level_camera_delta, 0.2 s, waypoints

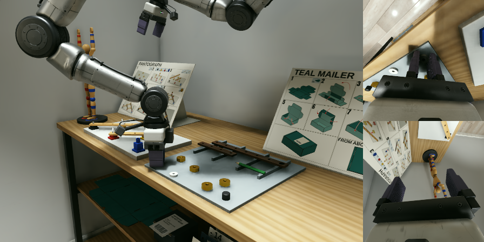R -128 -60 1193, -35 93 13, -50 -6 -86, 94. L -72 315 757, 1 100 0, 8 0 100, 20. Camera 336, 0 25 97, 100 1 0

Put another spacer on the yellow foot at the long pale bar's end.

R500500500 L500495500500500500480
